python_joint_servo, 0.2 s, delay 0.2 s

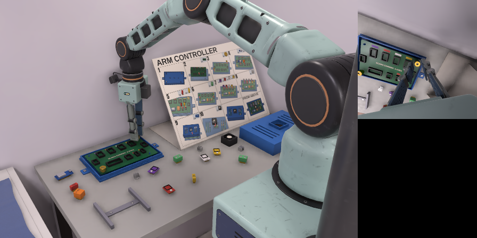R joints 12 72 21 53 -24 58 -28, 689 -34 44, 0 1 -100, 58 -81 -1, 27. Torso joints 408. Base. Camera -210 449 598, 72 -52 -45, -59 -81 -1
arm.servo_j([0.216, 1.261, 0.370, 0.928, -0.411, 1.016, -0.491])
arm.gripper.move(0.027)
torso.move(0.408)
base.move(0.000, 0.000, 0.000)

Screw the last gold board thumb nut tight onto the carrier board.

arm.servo_j([0.214, 1.260, 0.368, 0.928, -0.409, 1.015, -0.481])
arm.gripper.move(0.001)
